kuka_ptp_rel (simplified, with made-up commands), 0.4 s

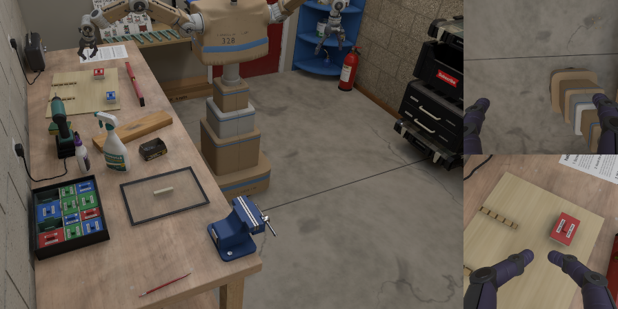R joints -11 130 -95 71 -15 49 -31, -107 -796 1063, -44 -13 -89, -29 96 0, 17, tips 0 -17 146, 0 17 147. L joints 142 20 -145 67 -84 55 -153, 440 356 1148, 0 0 -100, 0 -100 0, 126, tips 0 75 146, 0 -74 147. Torso joints 500. Base. Camera 1956 -873 1965, -71 32 -63, 40 92 2

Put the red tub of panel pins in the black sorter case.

R: PTP_REL {A1 12.42, A2 -11.17, A3 -12.26, A4 -5.38, A5 -3.53, A6 -0.48, A7 9.57}
L: PTP_REL {A1 -0.12, A2 -0.08, A3 -0.13, A4 -0.20, A5 0.05, A6 0.10, A7 -0.12}
